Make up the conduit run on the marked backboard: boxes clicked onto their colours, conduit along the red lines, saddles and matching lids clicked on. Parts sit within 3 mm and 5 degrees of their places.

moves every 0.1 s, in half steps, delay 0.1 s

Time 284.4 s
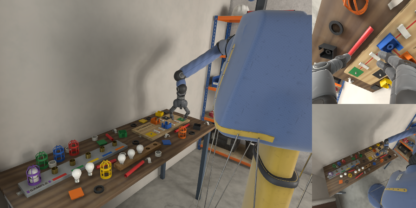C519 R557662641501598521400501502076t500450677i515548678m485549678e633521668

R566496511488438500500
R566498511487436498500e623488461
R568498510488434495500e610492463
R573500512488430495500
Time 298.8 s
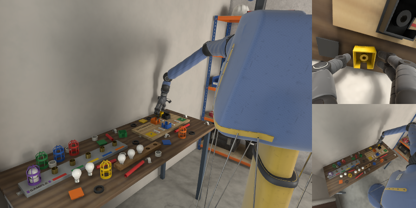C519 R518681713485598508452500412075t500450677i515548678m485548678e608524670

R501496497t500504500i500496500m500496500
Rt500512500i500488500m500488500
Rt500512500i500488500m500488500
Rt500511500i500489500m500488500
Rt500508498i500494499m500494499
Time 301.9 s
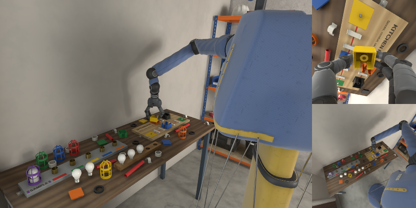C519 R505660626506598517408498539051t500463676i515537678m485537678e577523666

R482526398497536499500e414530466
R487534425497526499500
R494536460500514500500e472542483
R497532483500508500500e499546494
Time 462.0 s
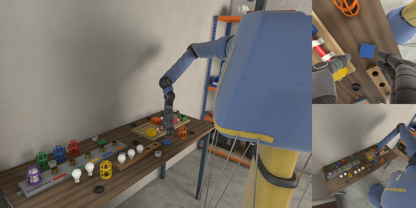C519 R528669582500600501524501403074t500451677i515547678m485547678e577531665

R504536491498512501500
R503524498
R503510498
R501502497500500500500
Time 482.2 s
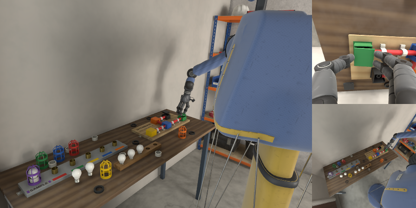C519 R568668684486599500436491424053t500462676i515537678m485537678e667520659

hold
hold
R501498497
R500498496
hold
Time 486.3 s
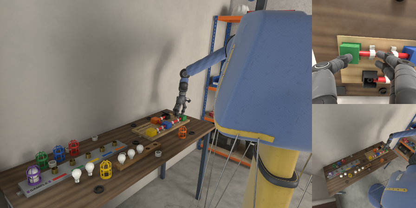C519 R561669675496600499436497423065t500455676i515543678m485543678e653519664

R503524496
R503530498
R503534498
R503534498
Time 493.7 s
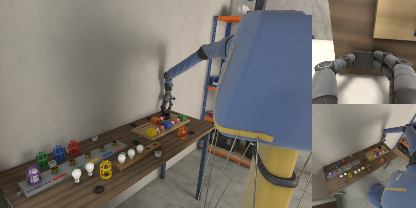C519 R536683733500600500436500423053t500462676i515538678m485538678e601531669

R502444492498478501500
R501428481497460499500
R500420468496444497500
R499428453495434498500
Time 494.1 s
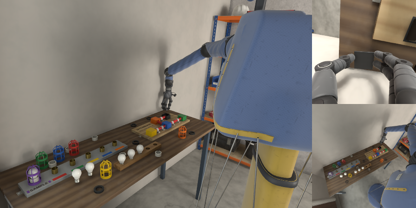C519 R536673732500600499449499414053t500462676i515538678m485538678e607526670

R500444438494428497500
R499462429495424496500
R498474423495424496500e504490503
R499486420495426496500e498488501
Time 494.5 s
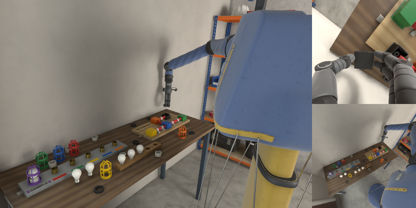C519 R536661720502600497498497400053t500462676i515538678m485538678e615521670

R498494419495426496500
R499500413497428495500
R498502411497432495500
R499504420497444495500
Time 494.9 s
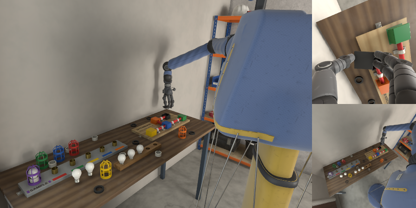C519 R535660704507600498549495413053t500462676i515538678m485538678e617519670

R499510436498460497500
R499520457499476498500
R501524477499488498500
R502524492
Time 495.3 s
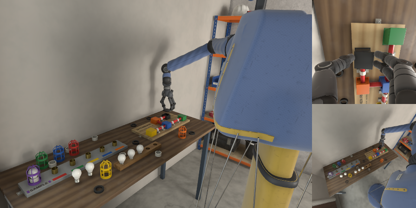C519 R534663691510600500574493433053t500462676i515538678m485538678e616519670

R503518496498498501500
R501508497
hold
hold
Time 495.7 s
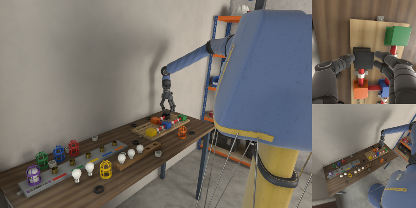C519 R534667690510599499576492435053t500462676i515538678m485538678e614520670

R503496496
hold
R501502497
R498508497502498499500
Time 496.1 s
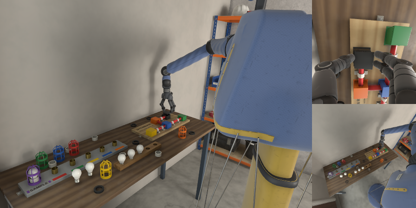C519 R534667690510599499575492435053t500462676i515538678m485538678e614520670

R498508497
R498504497
R499502494
R498500492497500504500
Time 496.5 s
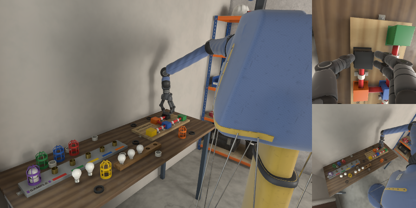C519 R534670689511599500576492436053t500462676i515538678m485538678e612521670

R500500496492500507500
R501500502488500511500
R499500503492500509500
R497498502
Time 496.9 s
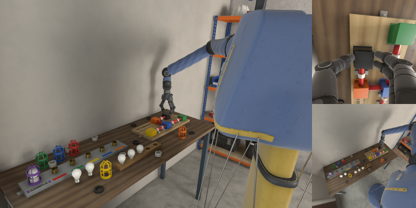C519 R533670690505600494576492436053t500462676i515538678m485538678e615521670

R497500499504500507500
R500502496509500511500
R506502494509500511500
R504502495
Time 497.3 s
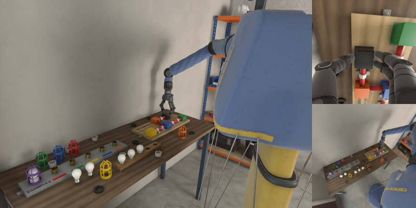C519 R533671690500600497577498436053t500463676i515538678m485538678e619521670

R503500496502500503500
hold
hold
R503500496t500506499i500495500m500495500
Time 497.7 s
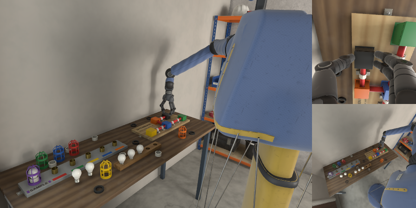C519 R533672690498600499577501436053t500463676i515538678m485538678e621521670

Rt500502500i500498500m500498500
Rt500499500i500501500m500501500
R503496496t500498500i500502500m500502500
R503488496t500497500i500503500m500503500
R503478494t500496500i500504500m500504500
R514474483499500498500t500495500
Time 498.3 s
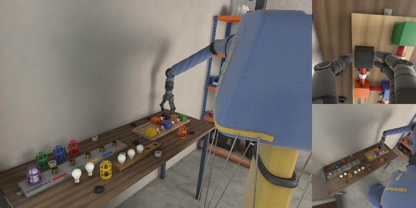C519 R533671689498600499577501436058t500460677i515540678m485540678e622521670

R524478473498500497500
R531486464497500495500
R531494464
R523500471496500497500
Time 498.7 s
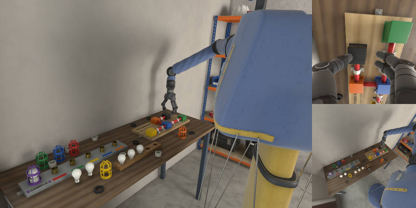C519 R538667684500600497577498436065t500456677i515543678m485543678e627520669

R514506480
R508508489
R503512494
R503516496
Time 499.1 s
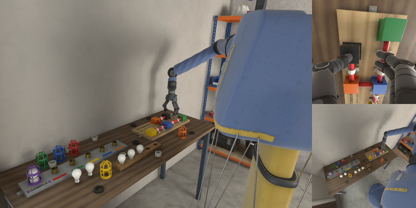C519 R540669681501600496577497436065t500456676i515543678m485543678e628520669

R503524496
R503530498t500499501
R504534495
Rt500497502
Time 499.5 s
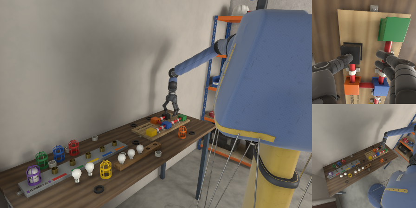C519 R540670681498600499576501435063t500457675i515543678m485543678e629520669

Rt500496503
R507520496t500496503
R507510496t500495504
R505504497
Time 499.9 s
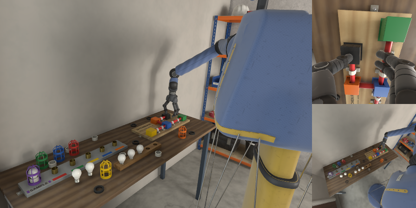C519 R540670681497600500576502435064t500456675i515543678m485543678e630520669

R503500496
R503500496
Rt500495501
hold
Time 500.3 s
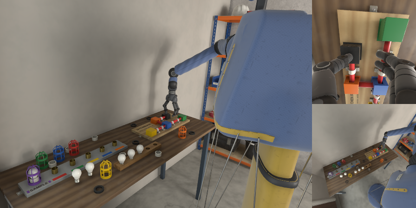C519 R540669681499600498576499436065t500456678i515543678m485543678e630520669

hold
R501484497t500492500i500504500m500504500
R503464496t500488500i500508500m500508500
R506436494499500498500t500493499m500507500
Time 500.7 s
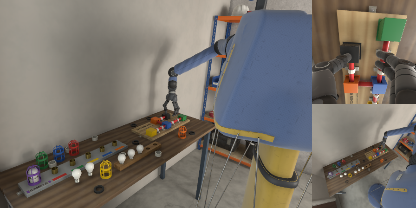C519 R540667681500600497577498436072t500450678i515545678m485545678e630520669

R513414490502500499500t500499499
R521404481
R531408473502500499500t500502499
R543422462503500501500e568504482
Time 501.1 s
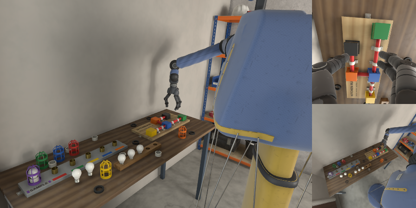C519 R543650679500600498577498436081t500447677i515550678m485550678e639518667

R552436454503500501500t500501500e574508481
R559456451502500499500e573508479
R558472452502500499500
R547488457
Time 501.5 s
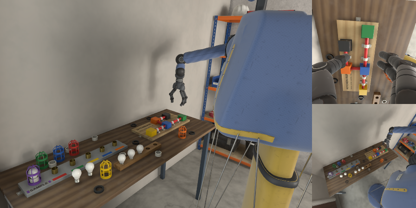C519 R554639670499600500577501436080t500448677i515550678m485550678e655519663

R533494470
R518496483
hold
hold
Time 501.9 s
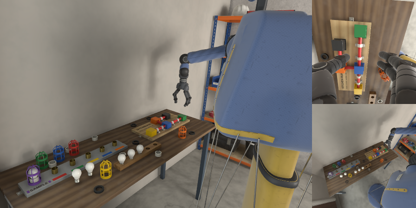C519 R560638665500600501577501436080t500448677i515551678m485550678e662519661

hold
hold
hold
hold
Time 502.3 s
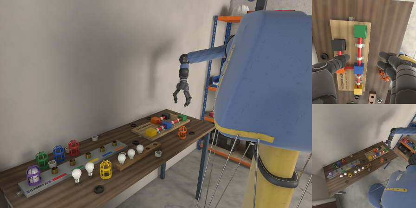C519 R560638665500600500577500436080t500448677i515551678m485550678e663519661

hold
hold
hold
hold
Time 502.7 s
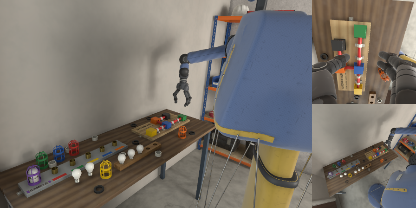C519 R560638665500600500577500436080t500448677i515551678m485550678e662519661

done
